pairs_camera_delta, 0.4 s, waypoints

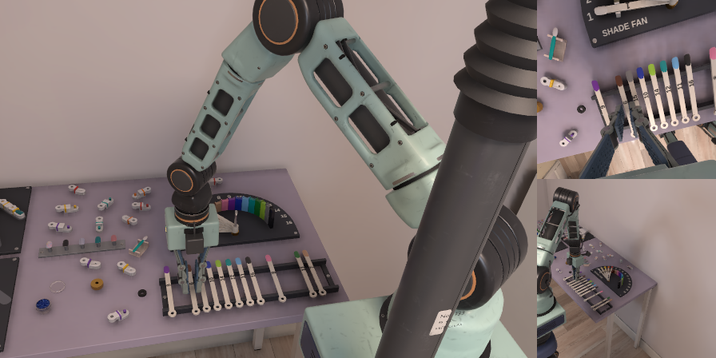R -158 213 1072, -9 81 58, 97 -7 24, 13. Base. Camera 1626, 9 -81 -58

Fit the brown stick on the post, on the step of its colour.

position x=+2 y=+8 z=-5 rotation rx=-0.1 ry=+0.0 rz=+0.0
